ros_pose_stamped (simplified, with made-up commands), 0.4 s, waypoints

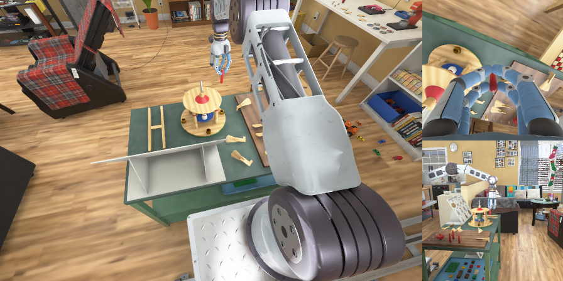R 984 -46 203, -5 -3 -100, 37 -93 1, 0, tips 18 -7 146, 18 6 146, -18 15 147, -18 -13 146. Base. Camera 230 174 703, 55 -13 -82, -22 -98 0
pose: {position: {x: 0.9841, y: -0.0459, z: 0.2028}, orientation: {x: 0.981, y: 0.191, z: -0.029, w: 0.009}}
gripper: {position: 0.0000}
thumb: {thumb_x: 0.0184, thumb_y: -0.0071, thumb_z: 0.1456}
index: {index_x: 0.0184, index_y: 0.0062, index_z: 0.1457}
middle: {middle_x: -0.0184, middle_y: 0.0146, middle_z: 0.1468}
ring: {ring_x: -0.0184, ring_y: -0.0125, ring_z: 0.1465}
base: {forward: 0.0000, left: 0.0000, turn_left: 0.000}

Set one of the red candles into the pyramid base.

pose: {position: {x: 0.9949, y: 0.0508, z: 0.1662}, orientation: {x: 0.998, y: 0.057, z: -0.036, w: 0.000}}
thumb: {thumb_x: 0.0184, thumb_y: -0.0053, thumb_z: 0.1452}
index: {index_x: 0.0184, index_y: 0.0041, index_z: 0.1446}
middle: {middle_x: -0.0184, middle_y: 0.0084, middle_z: 0.1446}
ring: {ring_x: -0.0184, ring_y: -0.0069, ring_z: 0.1449}
base: {forward: 0.0000, left: -0.0001, turn_left: 0.000}
